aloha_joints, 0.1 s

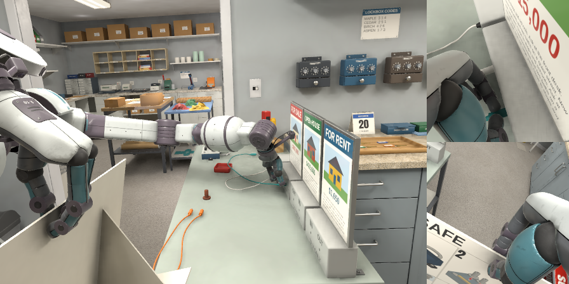R joints 1 85 64 128 87 -99 42, 489 -471 331, -13 1 -99, 98 -17 -13, 0, tips 22 44 152, 29 61 154, 7 62 154. L joints 102 33 -69 72 47 -98 132, 940 279 33, 28 -24 -93, 4 -96 26, 0, tips 24 -44 133, 28 -69 136, 9 -56 78. Torso joints 401. Base. Camera 707 -830 517, -2 97 -25, 100 1 -5
[1.783, 0.576, -1.211, 1.251, 0.813, -1.711, 2.299, 0.00, 0.024, -0.044, 0.133, 0.028, -0.069, 0.136, 0.009, -0.056, 0.078, 0.022, 1.488, 1.109, 2.235, 1.519, -1.728, 0.730, 0.00, 0.022, 0.044, 0.152, 0.029, 0.061, 0.154, 0.007, 0.062, 0.154, 0.401, 0.000, 0.000, 0.000]

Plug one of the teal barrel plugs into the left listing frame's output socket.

[1.780, 0.583, -1.209, 1.269, 0.815, -1.718, 2.301, 0.00, 0.029, -0.064, 0.122, 0.031, -0.049, 0.124, 0.009, -0.056, 0.078, 0.023, 1.488, 1.111, 2.235, 1.520, -1.731, 0.729, 0.00, 0.025, 0.073, 0.140, 0.029, 0.041, 0.143, 0.007, 0.052, 0.149, 0.401, 0.000, 0.000, -0.001]
